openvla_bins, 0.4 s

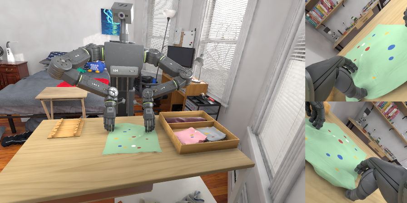R -235 148 889, -7 95 29, 19 30 -93, 54, tips 13 7 104, 18 73 105, 3 73 105, -10 73 102, -23 75 92. L -38 157 907, -7 96 29, -19 -29 94, 54, tips 13 -6 105, 18 -73 105, 4 -73 105, -11 -73 102, -23 -75 91. Base. Camera 499, 8 -93 -37

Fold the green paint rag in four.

128 127 130 128 128 128 173 128 128 128 128 128 128 128 128 128 128 128 128 128 128 128 128 128 130 128 128 128 172 128 128 128 128 128 128 128 128 128 128 128 128 128 128 128 128 128 128
